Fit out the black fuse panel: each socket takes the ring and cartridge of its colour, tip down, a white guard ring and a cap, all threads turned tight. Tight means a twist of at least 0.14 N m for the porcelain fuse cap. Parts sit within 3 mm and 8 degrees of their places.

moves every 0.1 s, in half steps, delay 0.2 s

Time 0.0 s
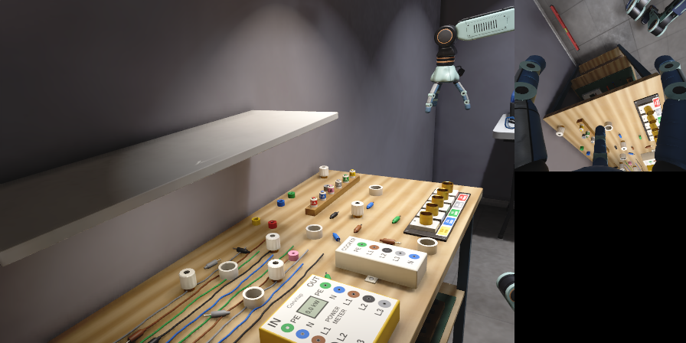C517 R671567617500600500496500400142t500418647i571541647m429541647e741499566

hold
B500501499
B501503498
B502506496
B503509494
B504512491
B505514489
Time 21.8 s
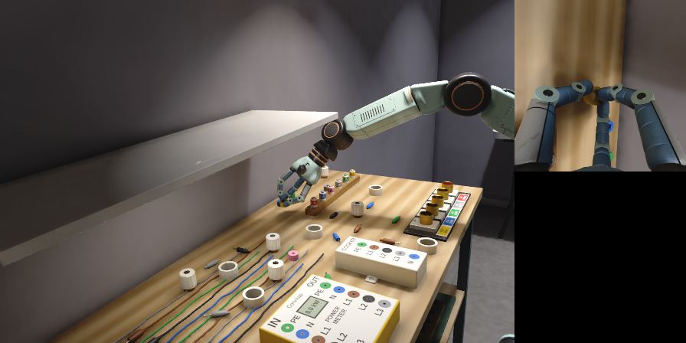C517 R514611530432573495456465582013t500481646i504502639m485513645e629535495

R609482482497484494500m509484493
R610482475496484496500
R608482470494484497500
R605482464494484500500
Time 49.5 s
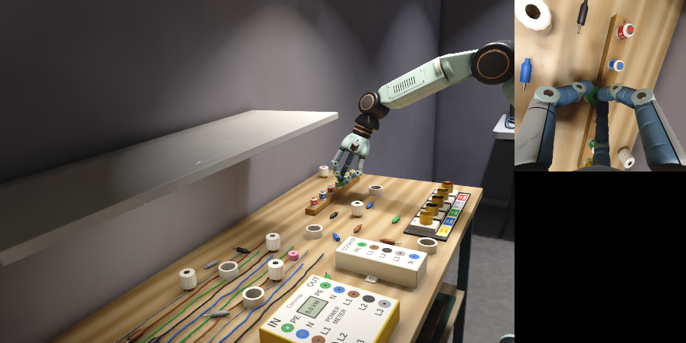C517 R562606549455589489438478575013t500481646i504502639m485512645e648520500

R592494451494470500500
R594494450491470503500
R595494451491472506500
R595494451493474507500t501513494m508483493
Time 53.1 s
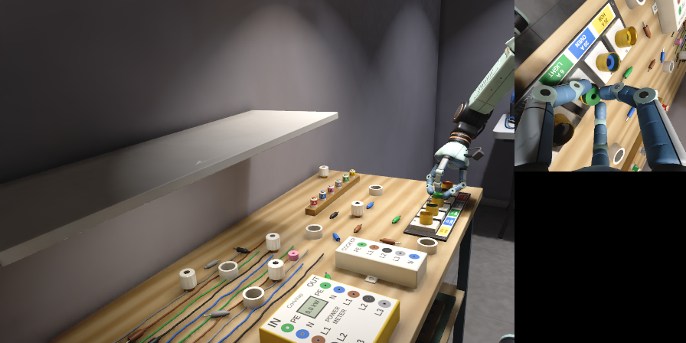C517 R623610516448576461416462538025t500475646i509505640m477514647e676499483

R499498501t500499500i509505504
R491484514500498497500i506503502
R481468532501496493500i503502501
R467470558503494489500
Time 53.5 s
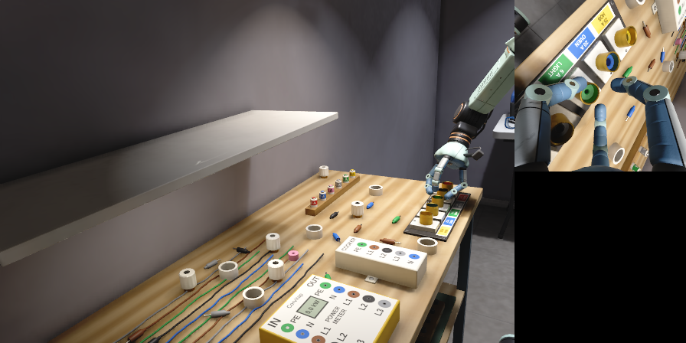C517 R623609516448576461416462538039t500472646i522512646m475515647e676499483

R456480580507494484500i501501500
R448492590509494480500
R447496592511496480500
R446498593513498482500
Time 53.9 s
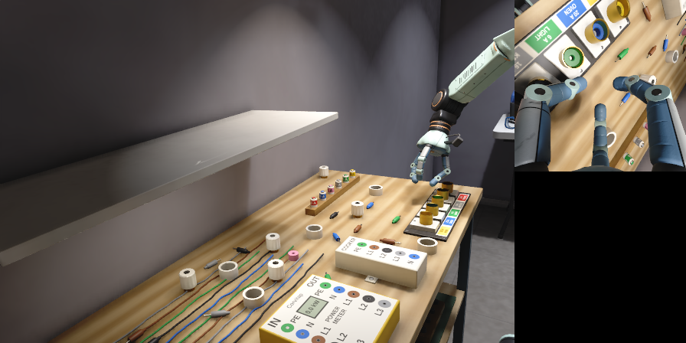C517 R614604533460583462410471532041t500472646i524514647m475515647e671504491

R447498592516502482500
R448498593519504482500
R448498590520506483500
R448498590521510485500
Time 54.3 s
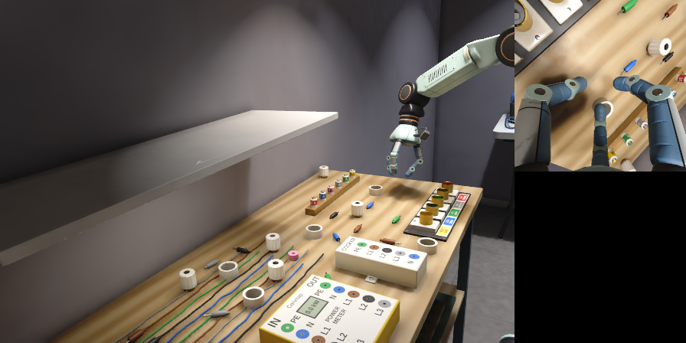C517 R604604551472591469406481529041t500472646i524514647m475515647e664511500

R447498592523512486500
R448500590524512487500
R448500590527514487500
R448502590528518492500
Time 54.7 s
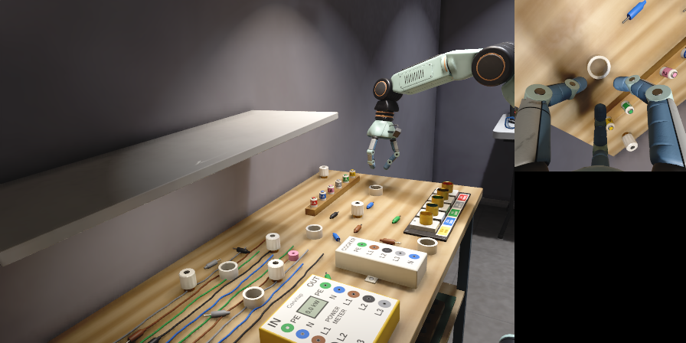C517 R592604574483598487407488533041t500472646i524514647m475515647e652526512

R450506589530520496500
R460516570525518497500
R471526548518512499500
R484522524511506500500
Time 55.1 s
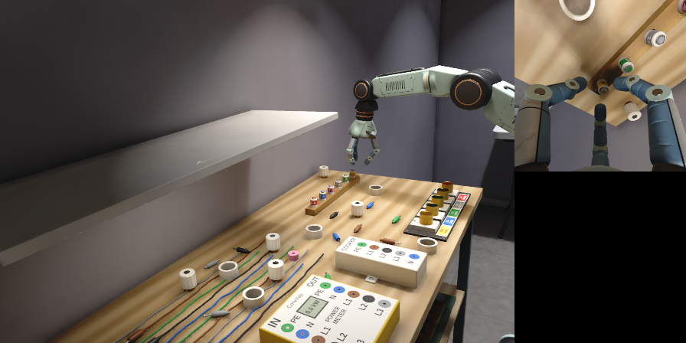C517 R582605593489599508411486543041t500472646i524514647m475515647e644542519

hold
hold
hold
hold
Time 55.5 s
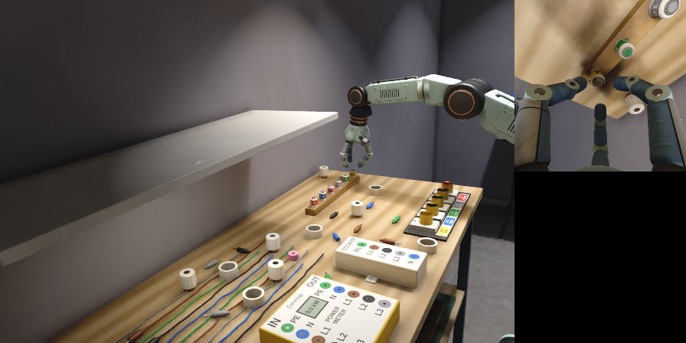C517 R580608596489598514412484545041t500472646i524514647m475515647e642545520

R501514501t500501500i498499499m502498499
R501528501t500505498i493496497m508495497
R501534501t500502499i497498499m504498499
R500532500t500506498i492495497m508495497
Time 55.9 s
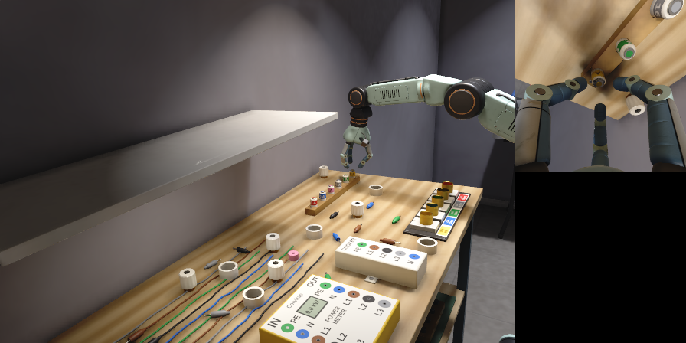C517 R580611596489598514412484545036t500473646i522513645m477513646e642545520

R500522500t500500501i500500501m500500501
R500514500t500505499i494497498m506497498
Rt500497502i505503503m495503503
Ri505503502m495503502
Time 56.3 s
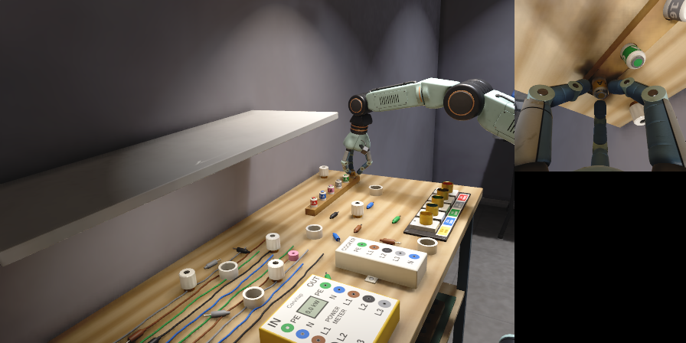C517 R580616596489598514412484545028t500476645i518510644m482510645e642545520

hold
hold
Rt500505500i496498500m504498500
Ri496498500
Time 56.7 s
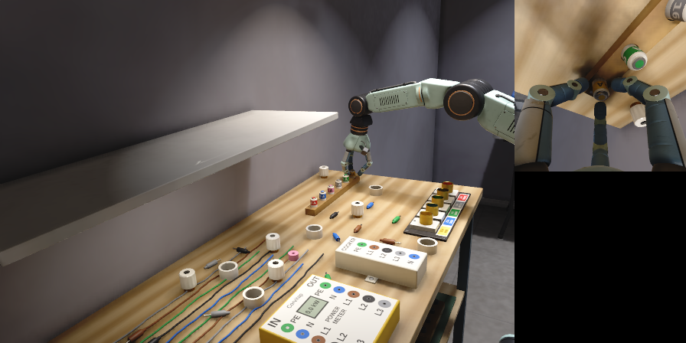C517 R580616596489598514412484545036t500474647i522513646m478513647e642545520

Rt500505500i496498500m504497500
Rt500505500i496498500m504497500
Rt500505500i496498500m504497500
Rt500505500i496497500m505498500
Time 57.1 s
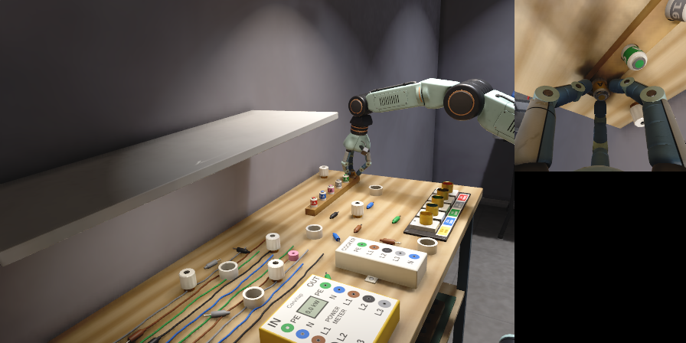C517 R581616596489598514412484545025t500480647i518511646m482510647e642545520

Rt500505500i496497500m505498500
Rt500503498i496498498m504498498
Rt500509495i488493493m512493493
Rt500515491i481489487m519488487
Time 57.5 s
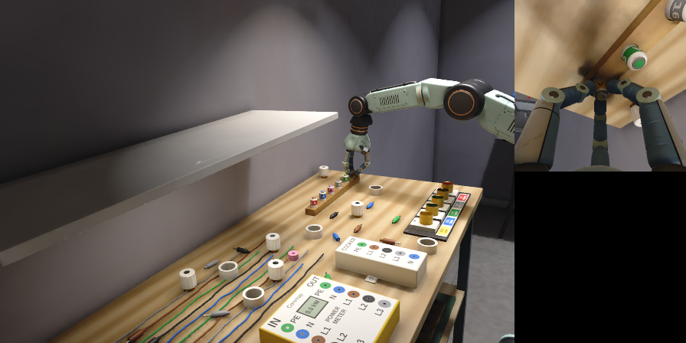C517 R581616596489598514412484545018t500484647i516509647m485509647e642545520

R500496500t500516491i479488487m521488486
R500468497499500499500
R501442490499498499500i480489488
R509440463496492496500m520489487
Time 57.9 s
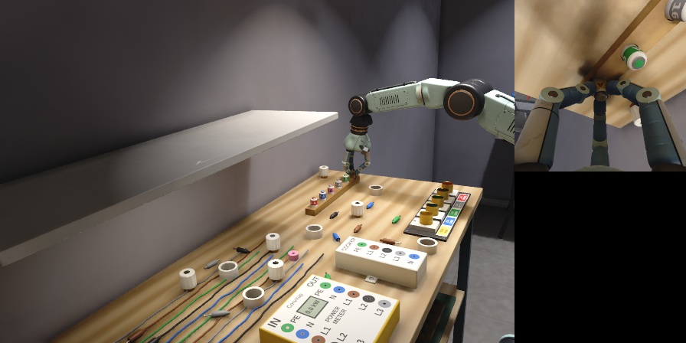C517 R581615596489598513412484545015t500485646i514508646m486507646e642545520

R515452432493486493500
R520470410492480491500
R525486397490476490500
R526492393490476490500
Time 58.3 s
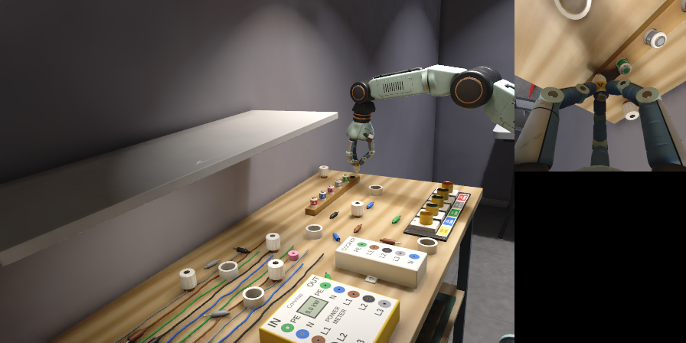C517 R583603583492599508407490536015t500485646i514508646m486507646e645532512

R525492394493476493500
R525492394494474494500
R526492393494472494500
R525492394496472496500
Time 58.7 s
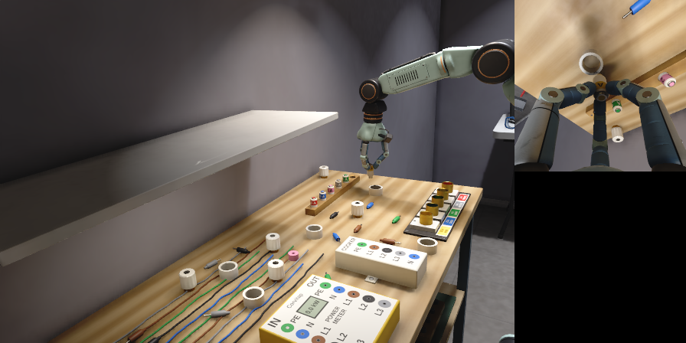C517 R589602559497600503402496519015t500485646i514508646m486507646e651516498

R525492394497470497500
R525492394497468500500
R525492394497468500500
R526492393499468501500
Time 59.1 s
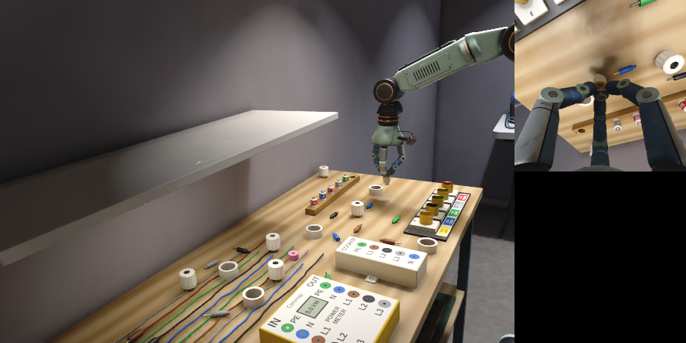C517 R594600536498600501400498496015t500485646i514508646m486507646e660506485

R526492393499466501500
R525492397499466504500
R523492398499466504500
R522496405500466506500
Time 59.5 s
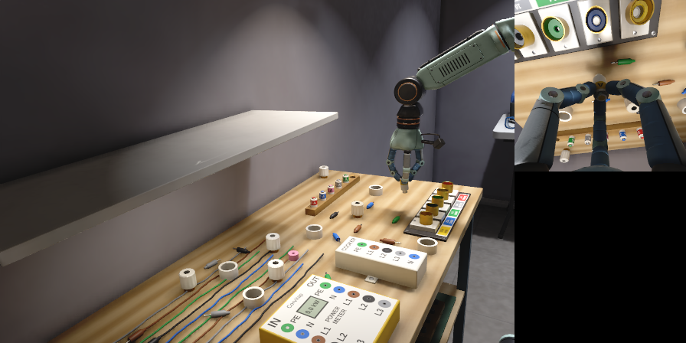C517 R600598512495600500404496471015t500485646i514508646m486507646e672498474

R520504412499466507500
R516518434499474504500
R510528456499484504500
R504520479499492501500
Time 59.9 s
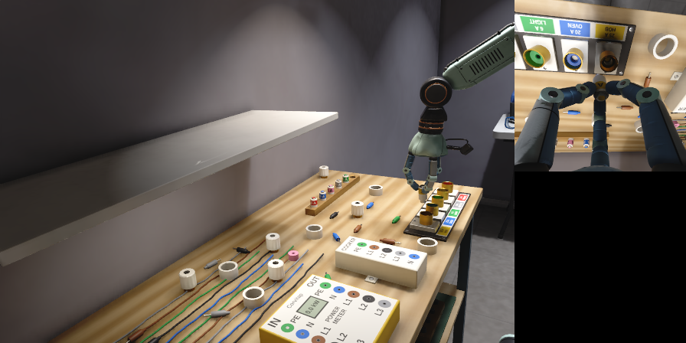C517 R604599494491600499414492449015t500485646i514508646m486507646e682495468

R501506496
hold
hold
R497504500499500501500
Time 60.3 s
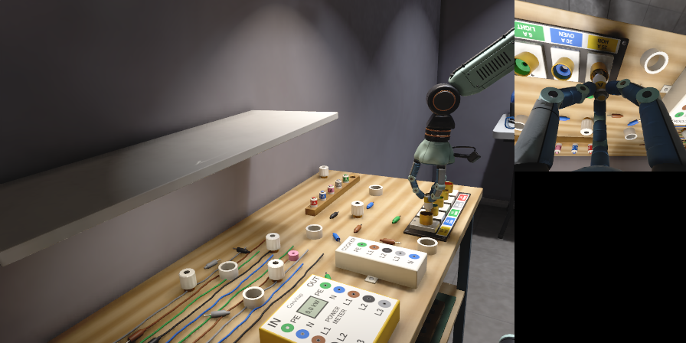C517 R605602491491600498416491446015t500485646i514508646m486507646e682495468

R494510500
R494518500
R497522500499504501500
R500520500499524501500
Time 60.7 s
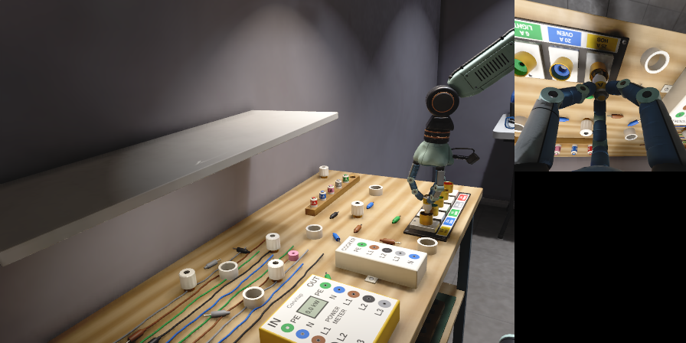C517 R604604491490600498416491446015t500485646i514508646m486507646e680495468

R501518501500546500500
R500516500500556500500
R500516500500558500500
R500516500500558500500
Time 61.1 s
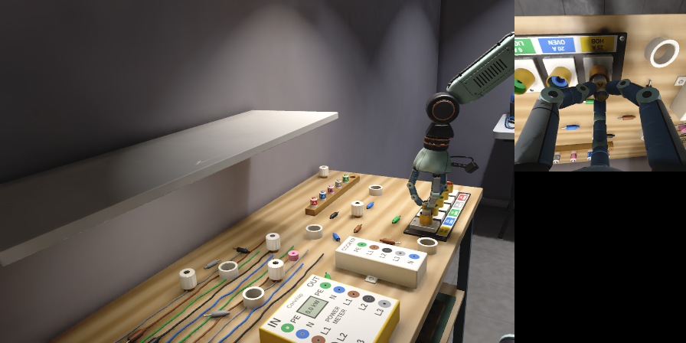C517 R604608491489599500404490472015t500486645i514508646m486508646e679496469

R500514500500558500500
R500512500500558500500
R500510500500554500500
R501510501500534500500
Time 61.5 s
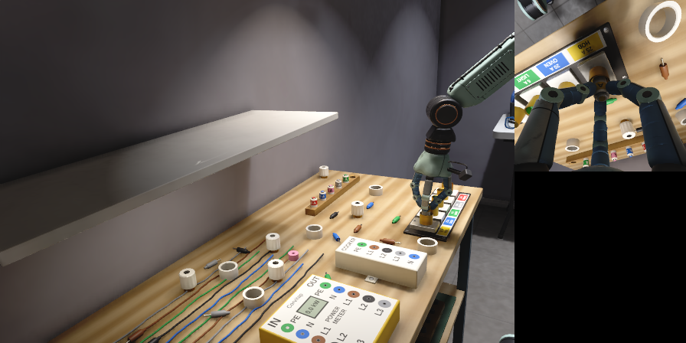C517 R604609491490599505402489515015t500486645i514508646m486508645e678496469

R501510501500512497500
hold
hold
R501508501500500500500t500511495i484492491m515491492
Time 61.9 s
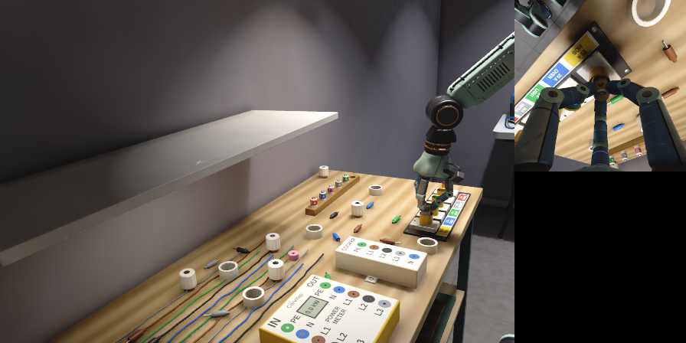C517 R604609491491599506405490530015t500486645i515508645m487508645e678496469

R501506501t500504499i494497498m505497498
Rt500499500i501500500m499500500
R500504500t500497500i502501500m497501500
Rt500495500i504502500m496502500
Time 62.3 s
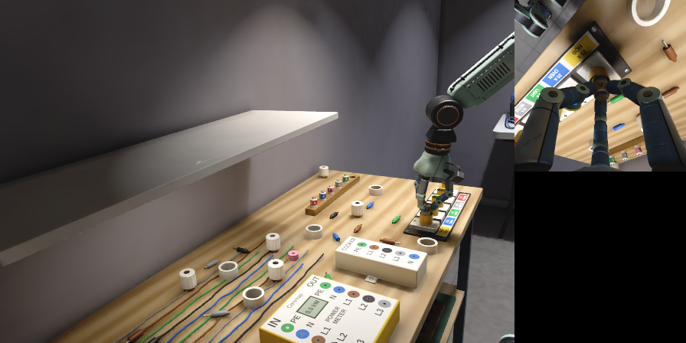C517 R604609491491599506405490531017t500485646i516509646m486509646e678496469

R499496501t500491500i506504500m493504500
R497470503m494503501
R491446508499502499500t500495501i503502501
R469450528499504496500
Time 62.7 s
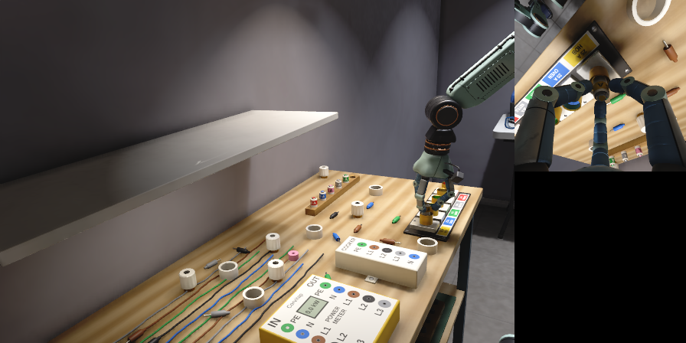C517 R604608491492599506405490530029t500478646i521511646m481511646e678496469

R443468551499508490500
R427490566497510489500
R425502572497510491500
R423506573497508494500
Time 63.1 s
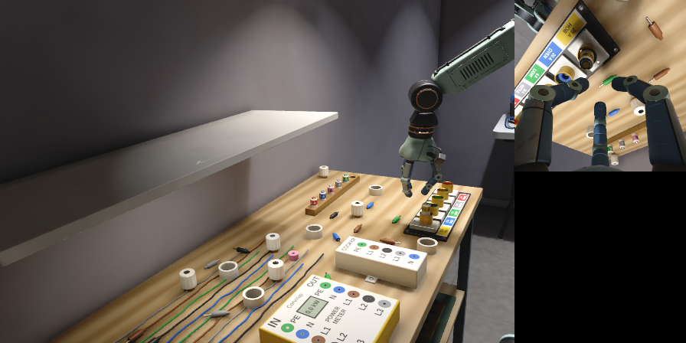C517 R593599501498600505407496535035t500475647i523513647m478512646e669499472

R425506572499508496500
R423506570500506497500
R423506570500506500500
R425506569500506503500
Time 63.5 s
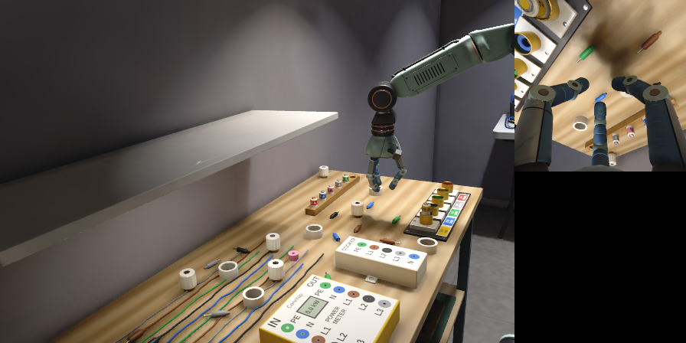C517 R577601517502600503409501541035t500475647i523512647m478512646e651509482

R426506570500504503500
R425504572500504506500
R423506570503504509500
R425508569504502513500
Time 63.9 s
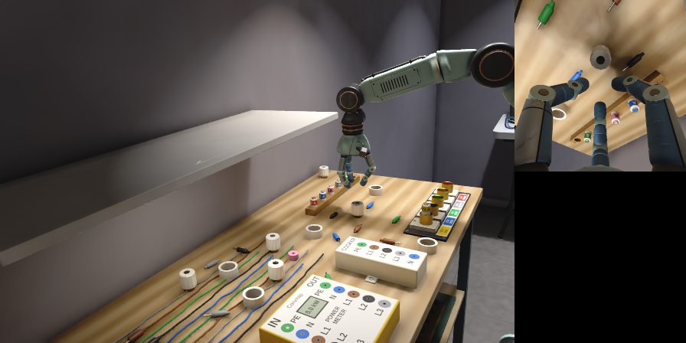C517 R563602531502600501410501544035t500475647i523512647m478512646e639521489

R429512565506502514500
R446520551506502511500
R466528531503500509500
R484518515503500506500
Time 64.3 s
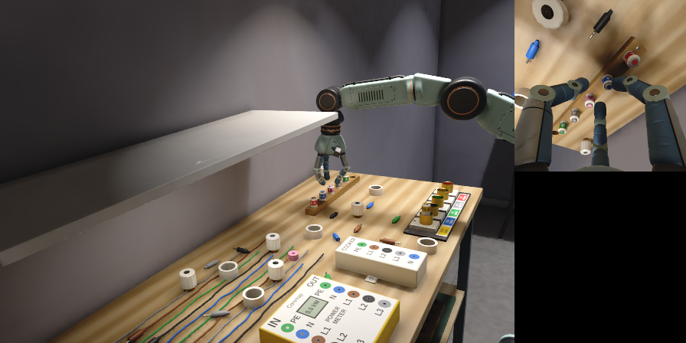C517 R546605546494600504411493546035t500475647i523512647m478512646e625545499

R496506504
hold
hold
R499514501
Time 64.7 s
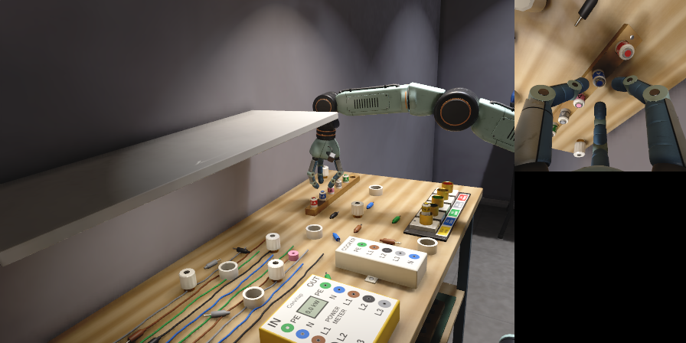C517 R544608548491600505412490546035t500475647i523512647m478512646e624547500

R499528501
R497534500
R499530499
R500522500
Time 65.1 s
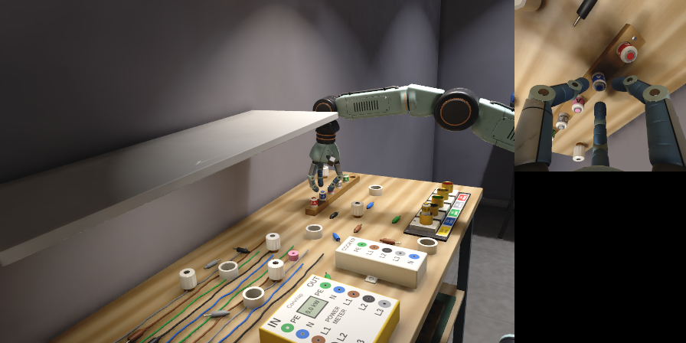C517 R544613548491599505412490546035t500475647i523512647m478512646e624548500

R500512500
R500506500
R500502500
hold
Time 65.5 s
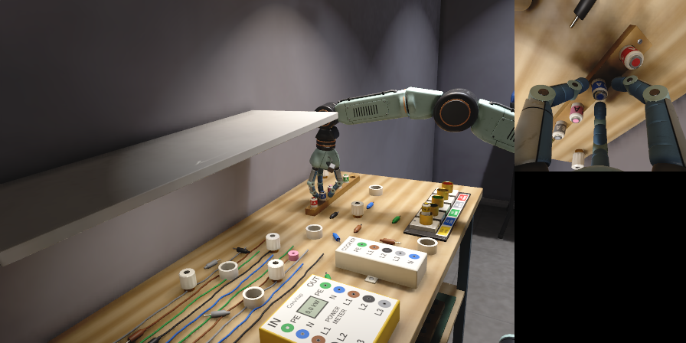C517 R544616548491599505412490546035t500475647i523512647m478512646e624548500

hold
Rt500505500i495498500m504498500
hold
Rt500506500i495497500m504498500
Rt500505500i495497500m504497500
Rt500505500i495497500m504497500
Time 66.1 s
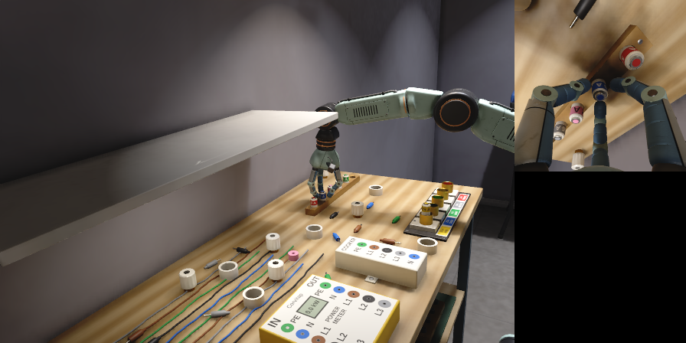C517 R544616548491599505412490546027t500479647i519511647m481511647e624548500

Rt500505500i495497500m504497500
Rt500501500i495497500m501500500
Rt500506497i492495496m508496496
Rt500513493i484491489m516491490
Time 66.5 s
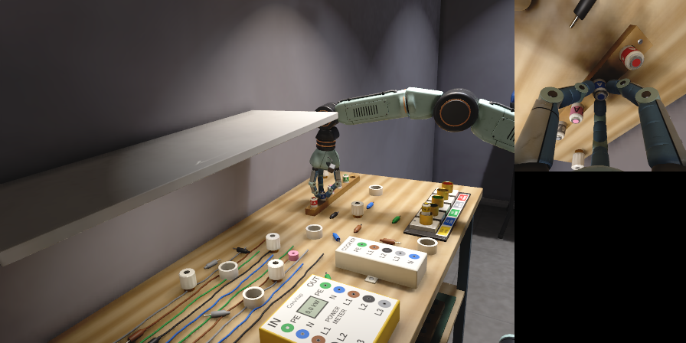C517 R544616548491599505412490546019t500484647i515508648m484509647e624548500

Rt500515492i481489487m520489488
R500496500i482490488m519490489
R500470500
R506444497500498500500t500514493m519489489
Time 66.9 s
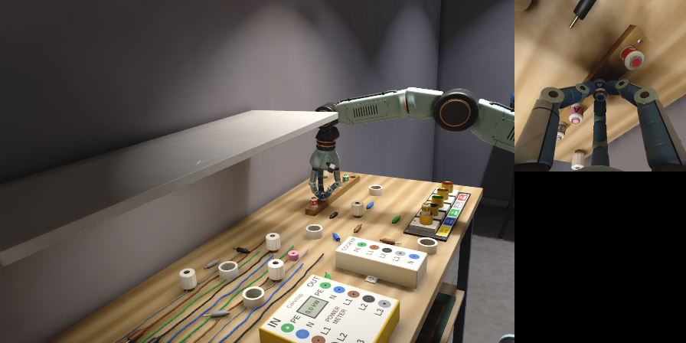C517 R544616548491599505412490546016t500485646i513507646m485508646e624548500

R526440483497488497500i481490488
R547452471494476491500
R564470462494470489500t500516491i480489487m521489487
R574484455494468489500i480488487
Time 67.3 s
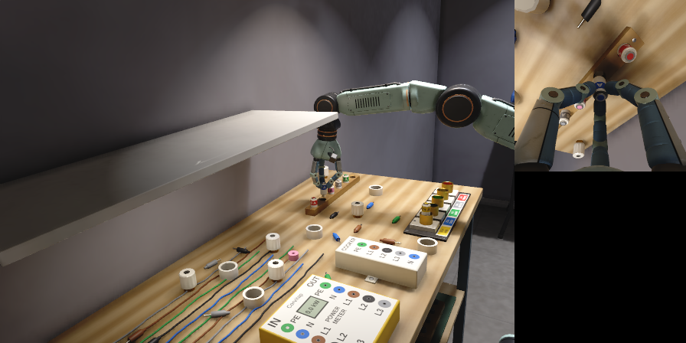C517 R547606546492600503409492540015t500485646i513508646m485508646e628539498

R578490451494468491500
R580490452493468493500m521488487
R580490452494466494500
R578492451494466497500
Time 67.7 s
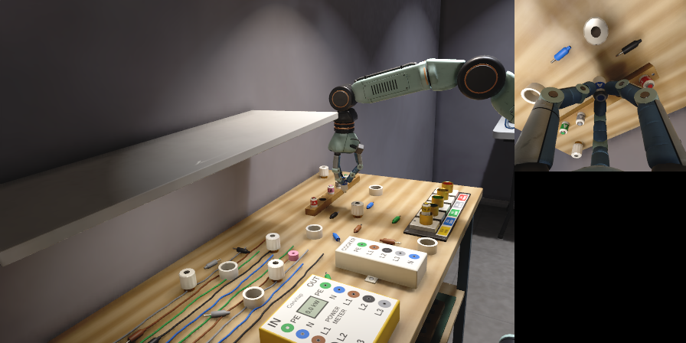C517 R564602535499600499401499517015t500485646i513508646m485508646e640522492

R580492450496466499500
R581490451497466500500
R581490451497466500500
R581492451499466501500
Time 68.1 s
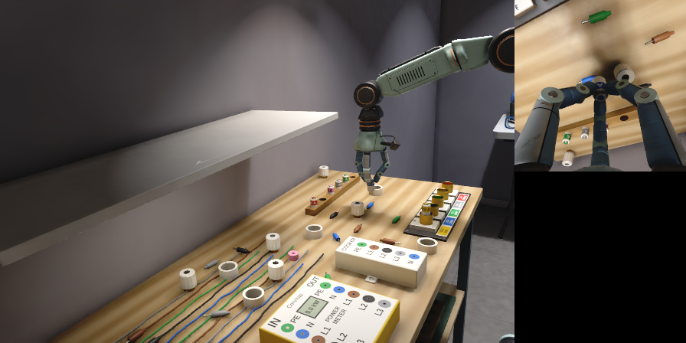C517 R581600524500600496400500491015t500485646i513508646m485508646e654508484

R581492451499466504500
R581492451500466506500
R580494452501468507500
R574502455503470506500
